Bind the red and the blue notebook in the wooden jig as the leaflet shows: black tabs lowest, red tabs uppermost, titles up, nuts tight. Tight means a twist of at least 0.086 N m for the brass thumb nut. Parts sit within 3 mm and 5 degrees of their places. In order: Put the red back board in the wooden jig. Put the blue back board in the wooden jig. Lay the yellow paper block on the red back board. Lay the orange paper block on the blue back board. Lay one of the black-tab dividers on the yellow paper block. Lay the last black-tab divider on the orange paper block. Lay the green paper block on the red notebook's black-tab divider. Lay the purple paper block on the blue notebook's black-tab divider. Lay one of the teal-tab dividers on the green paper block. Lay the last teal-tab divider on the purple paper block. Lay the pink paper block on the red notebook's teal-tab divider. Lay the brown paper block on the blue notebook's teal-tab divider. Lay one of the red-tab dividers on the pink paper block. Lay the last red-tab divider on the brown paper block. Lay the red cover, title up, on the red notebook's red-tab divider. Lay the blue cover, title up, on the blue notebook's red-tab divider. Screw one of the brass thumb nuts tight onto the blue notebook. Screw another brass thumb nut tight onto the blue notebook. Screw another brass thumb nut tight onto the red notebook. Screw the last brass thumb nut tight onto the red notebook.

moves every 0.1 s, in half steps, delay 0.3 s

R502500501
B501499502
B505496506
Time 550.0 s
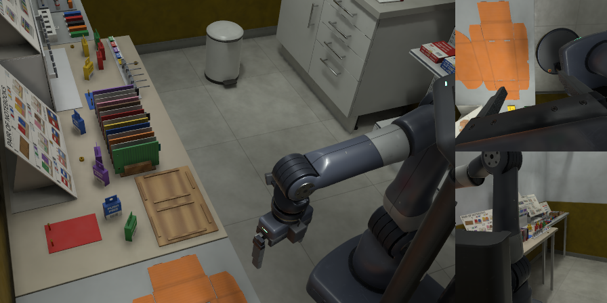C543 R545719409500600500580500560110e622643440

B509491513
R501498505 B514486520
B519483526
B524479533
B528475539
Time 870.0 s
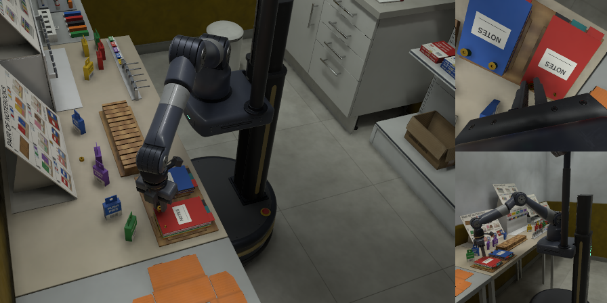C543 R473784490506599513591500458014e487691557

hold
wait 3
R501502503500500500510
R501502503500500500508
hold
hold
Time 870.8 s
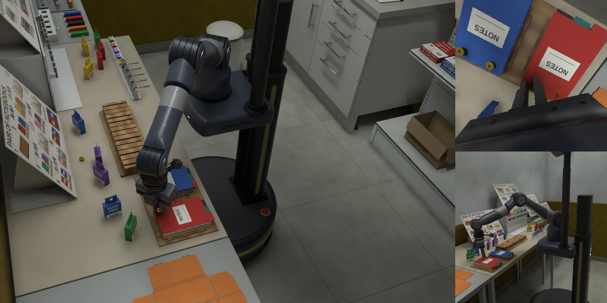C543 R472785489506599513591500458014e487692557

R500496500495500501500
R499498497488500505500
R499498497484500507500
R499498497483500509500
R498496499487500506500
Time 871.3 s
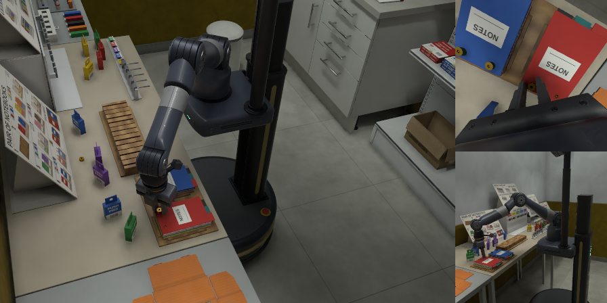C543 R472786489506599512591500458022e487691557

R499498502494502503500
R499498502499504502478
hold
hold
hold
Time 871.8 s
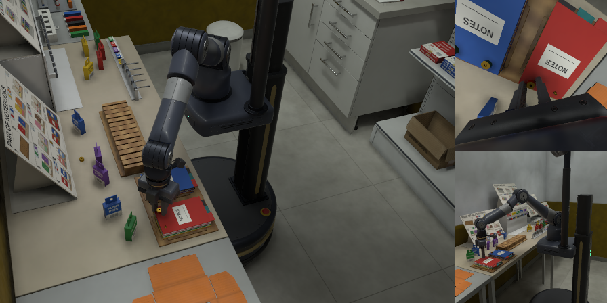C543 R472786488500600500590500457022e489685560

hold
hold
R501500503500526500500
R501500503500574500500
R501500503500608500500
R501500503499618502500
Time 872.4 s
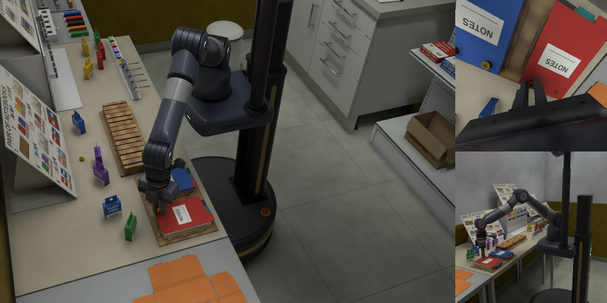C543 R472786488500600500589500454014e489685560

R501500503499622502500
R501500503500618500500
R501500503500620500500
R502500501502620501500
R502500501502620501500
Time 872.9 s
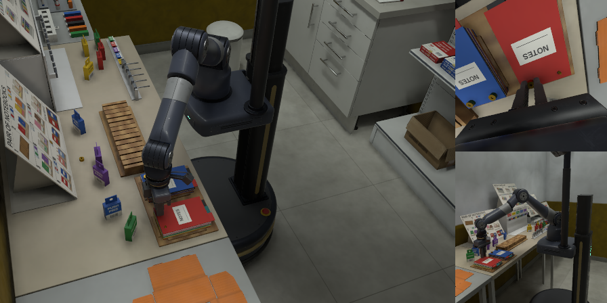C543 R472786488500600500508500400014e489685561

R502500501499620502500
R501500503499618502500
R501500503500620500500
R501500503500620500500
R501500503500620500500
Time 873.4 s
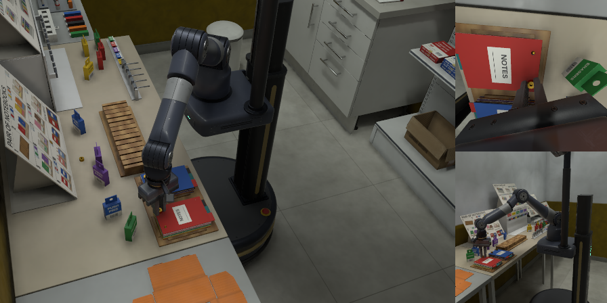C543 R472786488500600500414500449014e489685560

R501500503500620500500
R501500503502620501500
R501500503502620501500
R502500501500618500500
R501500503499622502500
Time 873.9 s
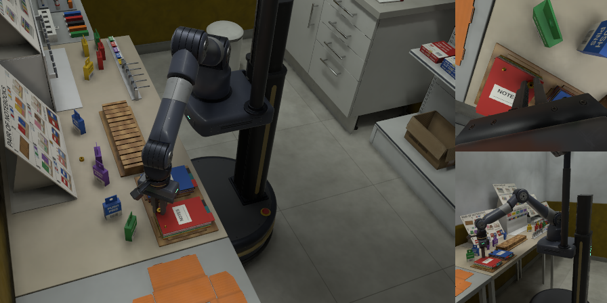C543 R472786488500600500411500546014e489685561

R501500503499622502500
R501500503500620500500
R501500503500620500500
R501500503502620501500
R501500503502622501500
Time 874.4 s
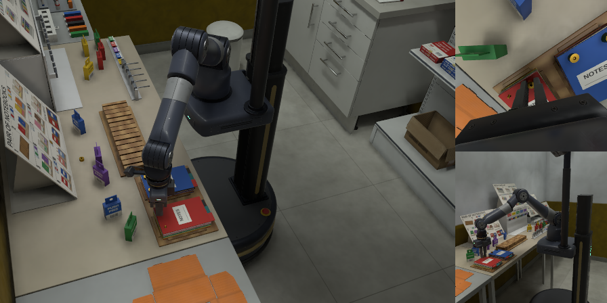C543 R472786488500600500514500599014e489685561

R502500501500620500500
R502500501500620500500
R501500503500594500500
R501500503500546500500
hold
